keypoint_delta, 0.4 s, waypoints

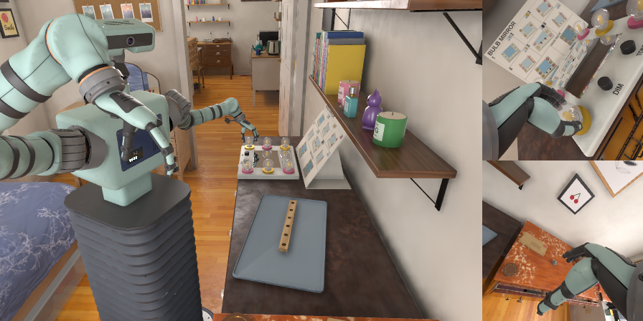R -154 219 462, 0 100 0, 88 0 -48, 81, tips 13 -10 103, 18 89 104, 3 90 105. L 29 643 1583, 0 100 0, -95 0 30, 38, tips 20 -14 104, 17 -65 105, 3 -64 105. Base. Camera 713, -1 43 90, 100 2 0

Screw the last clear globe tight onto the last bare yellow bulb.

R500500501 L500500501516500498485500500t486484496i500511498m501506498 B500500500
